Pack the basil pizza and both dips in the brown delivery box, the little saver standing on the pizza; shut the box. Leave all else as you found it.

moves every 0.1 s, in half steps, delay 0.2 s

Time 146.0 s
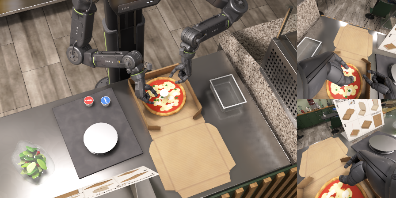C558 R514904496573568489459530413014t513521604i513558606m505537562r492534555l482533550e428895554 L535883510430569480433447552009t513476604i513445605m505463562r492466555l482467550e603852585

R487498450518518498500e487444422 L479510466482528469500i500498500r500500501e482476459
R490496449519516496500e500458444 L478510468482528469500
R493496450517516496500e508466458 L478512468482528469500
R493496450517516496500e514472465 L476514467482528469500
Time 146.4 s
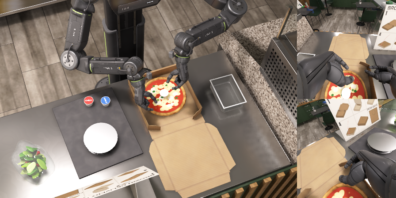C558 R513904487573568489452539422014t513521604i513558606m505537562r492534555l482533550e424885538 L532886503441579483435467569013t512479604i513443605m505463563r492466555l482467550e601846577

R493498450517516496500e517476468 L477514465482528469500
R494500448519516496500e517472466 L475516465482528469500
R495500447519516496500e516468463 L475518465482528469500
R493502446516516498500e514462463 L475518465482528469500
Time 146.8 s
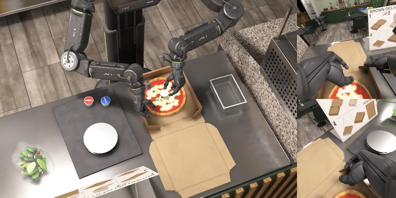C558 R512904478574567489446549432014t513521604i513558606m505537562r492534555l482533550e425880531 L528889497454587483444486582013t512479604i513442605m505463563r492466556l482467550e596845571

R493502446516516498500e516462463 L477518465482526469500
R493502446517516496500e518460464 L475520465481528471500e467512475
R494504444519516496500e522460465 L475522465483528472500e466516476
R494504444517518496500e524460466 L473524464483528472500
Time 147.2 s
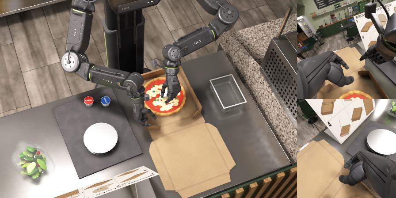C558 R511904468574567489440557443014t513521604i513558606m505537562r492534555l482533550e428874525 L524892490468593480458505591013t512479604i513442605m505463563r492466556l482467550e591845566

R494504444516518498500e527460468 L475524465482528469500
R492504443516516498500e531460469 L475524465482528469500
R492502441516516498500e537458471 L475524465482528469500
R492502441517516496500e546464475 L473524464481528471500
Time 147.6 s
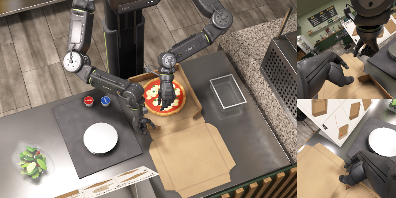C558 R510906457574566489437564456014t513521604i513558606m505537562r492534555l482533550e431867519 L520897483481595475477521595013t512479604i513442605m505463563r492466556l482467550e585847561

R494502444517518496500 L473524464481528471500
R494502448516516498500 L476522467483526472500
R496502466511512498500 L484514479486518480500
L493506491
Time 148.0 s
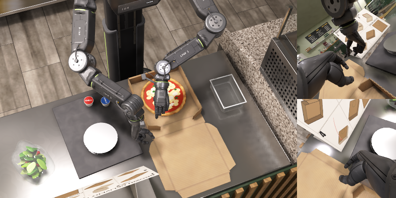C558 R509907446575565488435570470014t513521604i513558606m505537562r492534555l482533550e438860515 L516902476493594466499534594013t512479604i513442605m505463563r492466556l482467550e578848557

R500498500
hold
L500498504500500500500
hold
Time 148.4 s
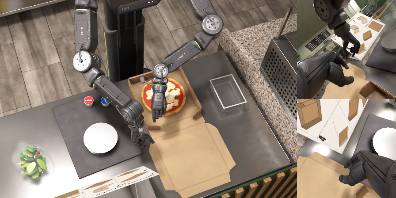C558 R508907443575565488434571475014t513521604i513558606m505537562r492534555l482533550e443858514 L514903473498593462507538592013t512479604i513442605m505463563r492466556l482467550e575849556

hold
hold
R502498505 L501498503
hold
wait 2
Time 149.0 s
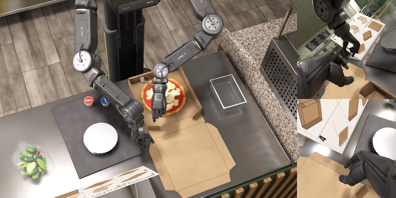C558 R509907443575565488434571475014t513521604i513558606m505537562r492534555l482533550e443858514 L514903473498593463507537592013t512479604i513442605m505463563r492466556l482467550e575849556

L501500503
R501508503e507508498 L501508503e499508497
R501524503e507524498 L501526503e499524497
R501542503e507540498 L499542502e498542499
R499550502e506548500 L499550502e498552499
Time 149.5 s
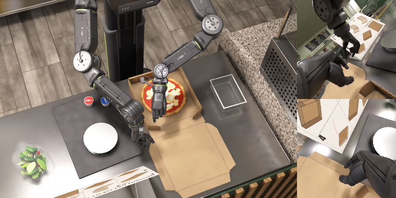C558 R509908443575565488434571475014t513521604i513558606m505537562r492534555l482533550e443859514 L515904473498593463507538592013t512479604i513442605m505463563r492466556l482467550e575849556

R499548504e504550500 L499548502e498552499
R499536504e504540500 L501536503e500540500
hold
hold
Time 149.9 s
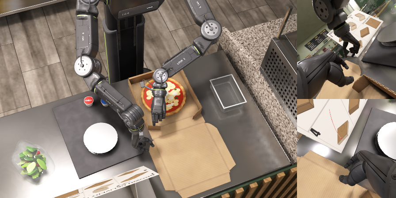C558 R509917443575565488434571475014t513521604i513558606m505537562r492534555l482533550e443867514 L514913473498593463507537592013t512479604i513442605m505463563r492466556l482467550e575857556

hold
hold
hold
R505520504497498507500 L500520504
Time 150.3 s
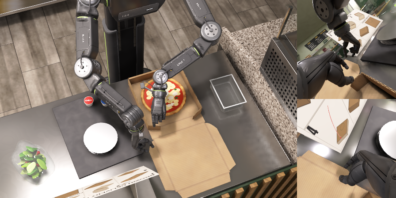C558 R509918443575565488434571475014t513521604i513558606m505537562r492534555l482533550e443870513 L515914473498593463507538592013t512479604i513442605m505463563r492466556l482467550e575860556

R507540505494498515500 L500538504
R508554507 L502550505
R504550506497500507500 L502546505
R502534505499500504500 L501530503
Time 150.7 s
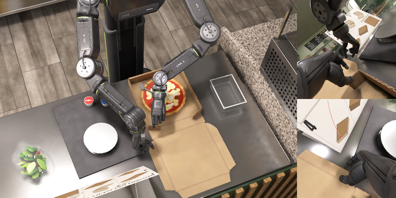C558 R509923443572569488431567473014t513521604i513558606m505537562r492534555l482533550e445870514 L514919473498593463507537593013t512479604i513442605m505463563r492466556l482467550e574862556

L499514504
hold
hold
L501498503
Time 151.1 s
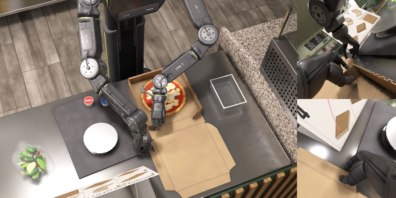C558 R510929444570570487429565473014t513521604i513558606m505537562r492534555l482533550e448872515 L515924473498593463507537592013t512479604i513442605m505463563r492466556l482467550e573866557

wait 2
L502498501
L504498501
L504498501
L504498501
hold
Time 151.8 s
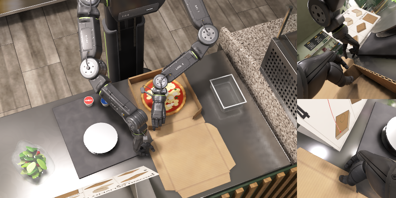C558 R510929444570570487429565473014t513521604i513558606m505537562r492534555l482533550e449872515 L515924473498593463507537592013t512479604i513442605m505463563r492466556l482467550e573866557

L501498503
hold
Lt501496500i500503500
Lt500494500i500505500
hold
Lt500496500i500505500
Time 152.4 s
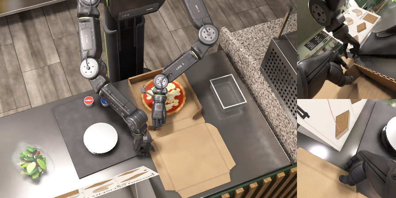C558 R510929444570570487429565473014t513521604i513558606m505537562r492534555l482533550e449872515 L515924473498593463507537592011t513477604i513443605m505463563r492466556l482467550e573866557

Lt500496500i500505500
Lt500496500i500505500
Lt500496500i501505500
Lt500496500i501505500
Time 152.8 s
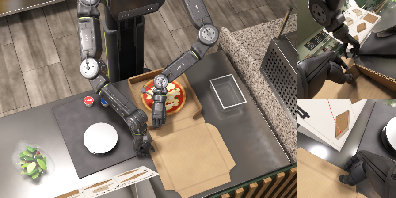C558 R510929444570570487429565473014t513521604i513558606m505537562r492534555l482533550e449872515 L515924473498593463507537592002t513472604i513450606m505463563r492466556l482467550e573866557

Lt500495500i501505500
Lt500495500i500505500
Lt500497499
Lt501492497i502510496m500500498r500500498
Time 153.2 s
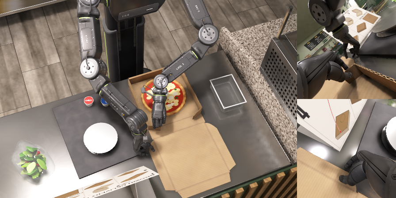C558 R510929444570570487429565473014t513521604i513558606m505537562r492534555l482533550e449872515 L515924473498593463507537592000t513468605i514454606m505463563r492466556l482467550e573866557

Lt502486494i503515493m500500497l501500498
Lt502483493i503515493r500500497
Li501513494m500500497
Lt501483494m500500497r500500498l501500498
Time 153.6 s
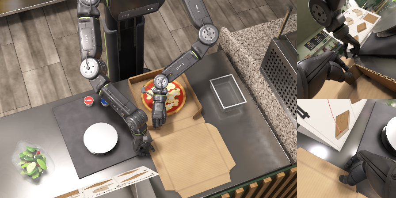C558 R510929444570570487429565473014t513521604i513558606m505537562r492534555l482533550e449872515 L515924473498593463507537593000t513469605i515456606m505463560r492466554l482467549e573866557

Lr500500498
Lm500500497r500500498l500500498
hold
Li503513494m500500497r500500498l500500498
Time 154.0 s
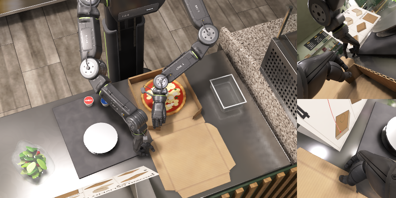C558 R510929444570570487429565473014t513521604i513558606m505537562r492534555l482533550e449872515 L515924473498593463507537593000t513466604i514456605m505463557r492467552l483467547e573866557

L501494503
R500498504 L500486504
R502498505 L500476506t499487494i495514493m500499498r500499498l500499499e508482497
R504498506 L499470508t501487495i494513494e508478495
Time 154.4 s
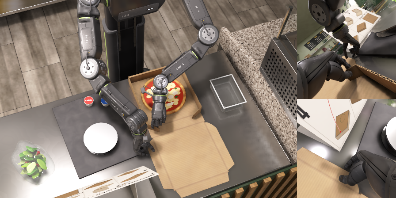C558 R510929443570570487429565473014t513521604i513558606m505537562r492534555l482533550e448872515 L515924473498593463507537593000t515466604i523458605m505463554r492467550l482467545e573866557

R508498507 L499470508t504488495
R514496509501500496500 L500478504t508488495i500513494r500499499l500499499
R519496512503500493500 Lt510487495i502512495
R523498513504500491500 L499494502
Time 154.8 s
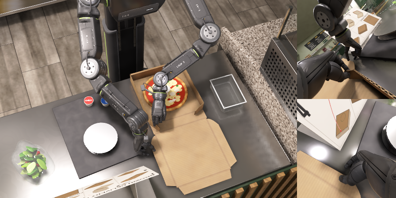C558 R511929444570570487429565473014t513521604i513558606m505537562r492534555l482533550e449872515 L515919474498593463507537592000t508465603i514457605m505462553r492466548l482466544e575863557

R523498513504500491500 L499498502i498514493r499499499l500499500
L499506502t510487495i502513494
R506498507500500496500 L499518502
L501524503
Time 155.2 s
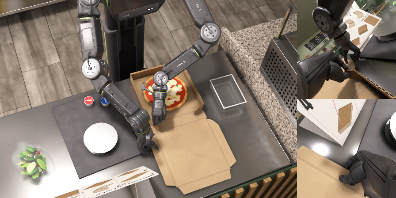C558 R515929446574567489433570474014t513521604i513558606m505537562r492534555l482533550e450873515 L515919474498593463507537592000t509465603i514457605m505462552r492465547l482465543e575862557

L501524503t512486495i502512495r500499500
R499496504500500500500i500499499 L501516503
Ri500498499
Li500515493
